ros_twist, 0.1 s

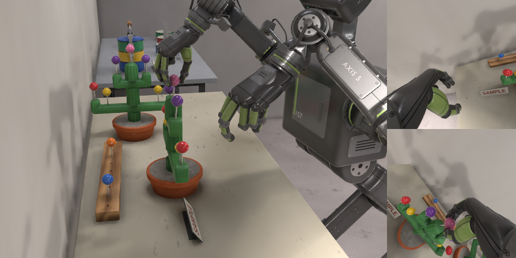R 463 -96 329, 2 -15 -99, 99 11 0, 23, tips 16 25 125, 24 62 126, 6 64 125, -10 41 60, -21 41 55. L 422 244 319, 3 -18 -98, -99 -16 0, 49, tips 15 -15 124, 24 -79 125, 7 -79 126, -10 -40 66, -21 -39 60. Base. Camera 754 917 640, -30 -87 -40, -95 32 0

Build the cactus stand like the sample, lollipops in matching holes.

right_twist: {linear: {x: 0.000, y: 0.000, z: 0.000}, angular: {x: 0.00, y: 0.00, z: 0.00}}
right_gripper: {position: 0.027}
right_thumb: {thumb_x: 0.004, thumb_y: -0.023, thumb_z: -0.001}
right_index: {index_x: -0.001, index_y: 0.027, index_z: -0.001}
right_middle: {middle_x: 0.000, middle_y: 0.026, middle_z: -0.005}
right_ring: {ring_x: 0.000, ring_y: 0.000, ring_z: 0.000}
right_little: {little_x: 0.000, little_y: 0.000, little_z: 0.000}
left_twist: {linear: {x: 0.000, y: 0.000, z: 0.000}, angular: {x: 0.00, y: 0.00, z: 0.00}}
left_gripper: {position: 0.049}
left_thumb: {thumb_x: 0.000, thumb_y: 0.000, thumb_z: 0.000}
left_index: {index_x: 0.000, index_y: 0.000, index_z: 0.000}
left_middle: {middle_x: 0.000, middle_y: 0.000, middle_z: 0.000}
left_ring: {ring_x: 0.000, ring_y: 0.000, ring_z: 0.000}
left_little: {little_x: 0.000, little_y: 0.000, little_z: 0.000}
cmd_vel: {linear: {x: 0.000, y: 0.000}, angular: {z: 0.00}}
